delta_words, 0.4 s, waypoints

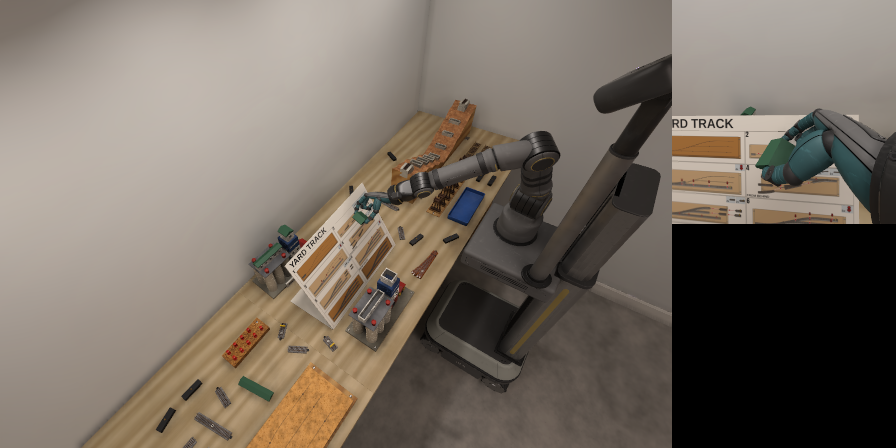R 19 830 741, -59 66 -47, -63 -1 78, 26, tips 12 13 105, 12 64 105, 5 38 53. Base. Camera 1091, -6 76 65, 100 8 0

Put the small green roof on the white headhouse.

R right 5 down 8 near 14 ccw 4 tipright 1 close 15t500512498i501488498m500500500 B500500500
